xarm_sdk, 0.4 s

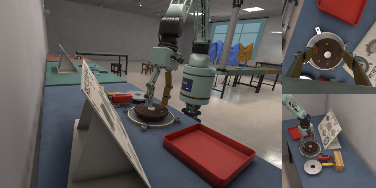R 802 461 86, 16 10 -98, 94 29 18, 116. Camera 1217 1007 336, -49 -82 -30, -87 49 8
arm.set_servo_cartesian([802.2, 461.4, 86.4, 169.5, -2.6, 107.6])
arm.set_gripper_position(562)

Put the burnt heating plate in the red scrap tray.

arm.set_servo_cartesian([806.6, 452.5, 87.4, 169.6, -9.9, 78.4])
arm.set_gripper_position(707)
